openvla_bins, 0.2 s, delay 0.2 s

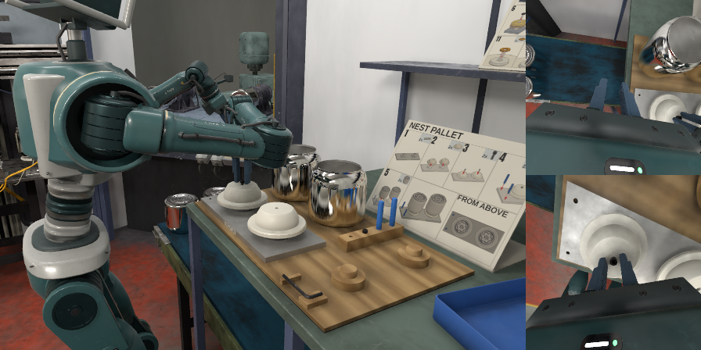R -59 11 1198, 1 94 34, 89 15 -43, 23. L -105 -165 1396, 49 75 45, 37 28 -88, 24. Base. Camera 497, 0 -95 -31

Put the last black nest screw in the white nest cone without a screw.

130 120 124 128 128 128 55 128 128 128 128 128 128 55 128 128 128
